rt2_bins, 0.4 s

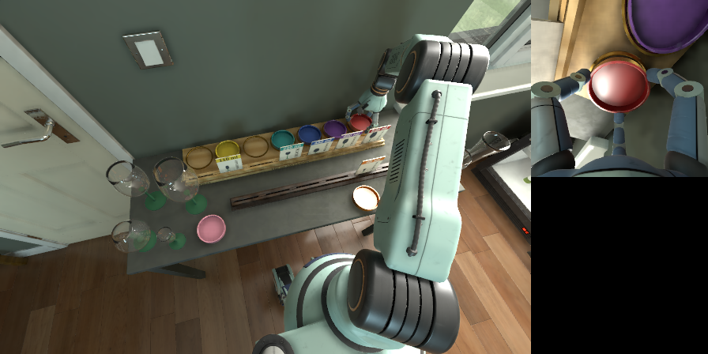R 536 -336 48, -1 0 -100, 100 0 -1, 85, tips 0 -52 147, 44 24 146, -44 24 147. Base. Head -14 62. Camera 34 195 717, 45 -11 -88, -24 -97 0

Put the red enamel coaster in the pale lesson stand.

0 127 128 127 128 128 128 129 128 128 128 127 129 129 128 128 128 128 128 128 128 128
